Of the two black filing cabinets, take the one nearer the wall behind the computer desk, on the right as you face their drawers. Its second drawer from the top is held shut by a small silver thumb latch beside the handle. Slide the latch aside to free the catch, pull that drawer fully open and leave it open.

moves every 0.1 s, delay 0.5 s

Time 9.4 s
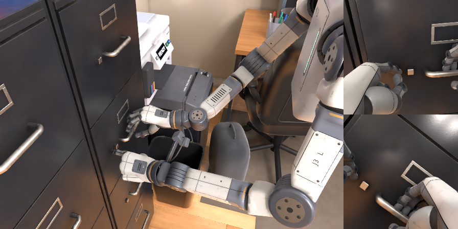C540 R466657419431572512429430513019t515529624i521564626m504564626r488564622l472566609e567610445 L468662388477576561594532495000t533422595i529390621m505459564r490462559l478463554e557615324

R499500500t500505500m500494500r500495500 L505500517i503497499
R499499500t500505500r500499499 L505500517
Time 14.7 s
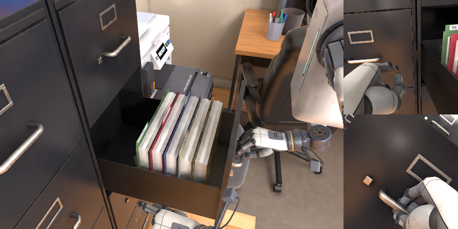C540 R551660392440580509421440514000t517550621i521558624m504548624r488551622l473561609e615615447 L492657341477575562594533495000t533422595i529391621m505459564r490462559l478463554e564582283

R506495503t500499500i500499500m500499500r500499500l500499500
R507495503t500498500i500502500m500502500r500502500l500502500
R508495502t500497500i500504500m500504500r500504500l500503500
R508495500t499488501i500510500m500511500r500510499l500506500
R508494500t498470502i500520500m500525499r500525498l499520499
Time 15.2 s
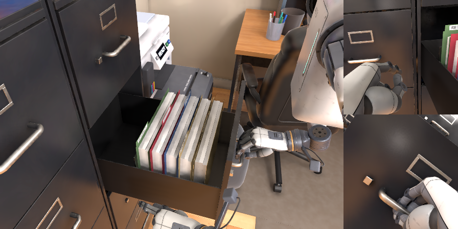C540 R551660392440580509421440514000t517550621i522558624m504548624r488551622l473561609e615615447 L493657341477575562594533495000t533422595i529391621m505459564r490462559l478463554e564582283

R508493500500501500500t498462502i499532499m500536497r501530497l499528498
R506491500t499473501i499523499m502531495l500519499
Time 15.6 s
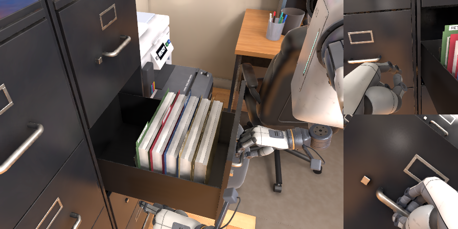C540 R552659392441580509421440514000t517546622i522562625m504553626r488555623l473564610e616615448 L493657341477575562594533495000t533422595i529391621m505459564r490462559l478463554e564582283

R503486503i500494501m500509501r499498501
R506485504
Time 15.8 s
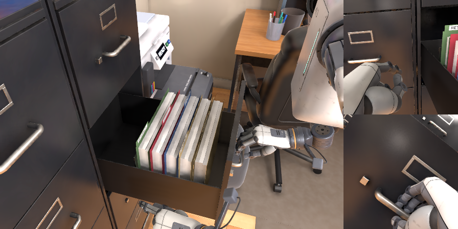C540 R554658392441580509421440515016t516536623i522570625m504564626r487565622l473570610e617615448 L493657341477575562594533495000t533422595i529391621m505459564r490462559l478463554e564582283

R512487506m499503501
R518489508m499496502
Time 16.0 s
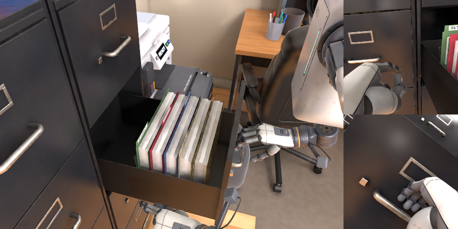C540 R556656392441580509421440515058t515512624i521589625m504582623r488585620l472590609e618614448 L493657341477575562594534495000t533422595i529391621m505459564r490462559l478463554e564582283

R522492510m499492502
R523495511m500492501
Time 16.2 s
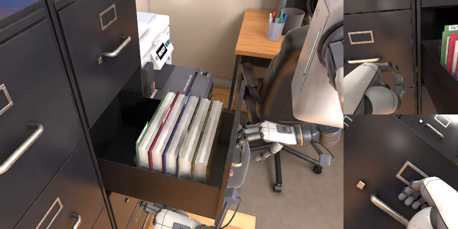C540 R557653392441580509421440515063t515510624i521588625m505587622r488587620l473588609e619614448 L493657341477575562594534495000t533422595i529391621m505459564r490462559l478463554e564582283

R521498510e506493511
R517499508
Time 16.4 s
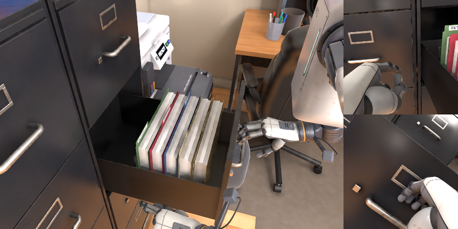C540 R558650393441580510422440515064t515510624i521585625m505593623r487586621l473587609e620613450 L493657341477575562594534495000t533422595i529391621m505459564r490462559l478463554e564582283

R510500505
hold
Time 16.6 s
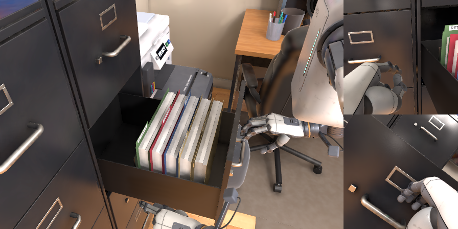C540 R562648394441580510421440515064t515510624i521585626m504593624r487586621l473587610e623611452 L493657341477575562594533495000t533422595i529391621m505459564r490462559l478463554e564582283

hold
hold
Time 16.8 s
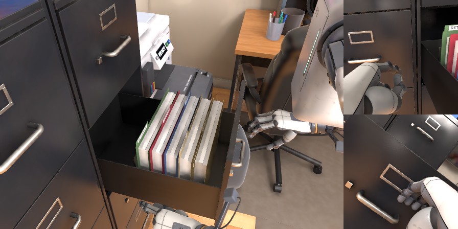C540 R567646397441580509421440515061t515510624i521585626m504587625r487586621l473587610e625609454 L493657341477575562594534495000t533422595i529391621m505459564r490462559l478463554e564582283

hold
hold
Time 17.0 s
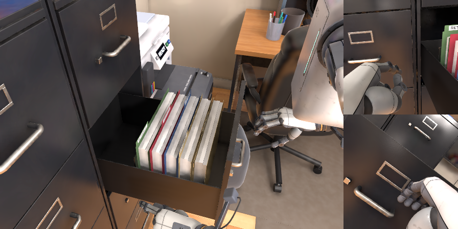C540 R571646399441580509422440515060t515510624i521585626m504585625r487586621l473587610e626608456 L493657341477575562594533495000t533422595i529391621m505459564r490462559l478463554e564582283

hold
hold
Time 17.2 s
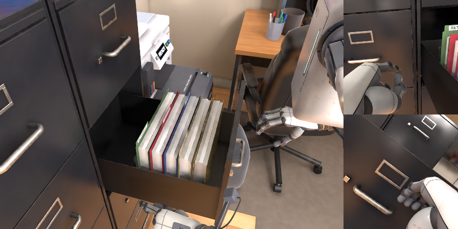C540 R572646399441580509421440515060t515510624i521585626m504585625r487586621l473587610e627608457 L493657341477575562594534495000t533422595i529391621m505459564r490462559l478463554e564582283

hold
hold
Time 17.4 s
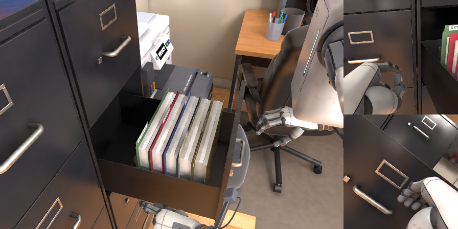C540 R572646399441580510421440515060t515510624i521585626m504585625r487586621l473587610e627608457 L493657341477575562594533495000t533422595i529391621m505459564r490462559l478463554e564582283

hold
hold
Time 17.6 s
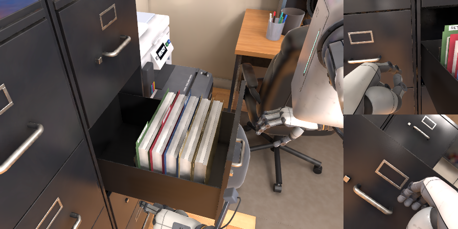C540 R572646399441580510421440515060t515510624i521585626m504585625r487586621l473587610e627608457 L493657341477575562594534495000t533422595i529391621m505459564r490462559l478463554e564582283

hold
hold
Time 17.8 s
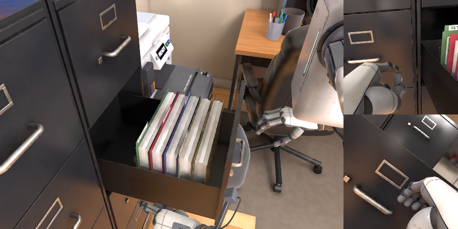C540 R572646399441580510421440515060t515510624i521585626m504585625r487586621l473587610e627608457 L493657341477575562594533495000t533422595i529391621m505459564r490462559l478463554e564582283

done
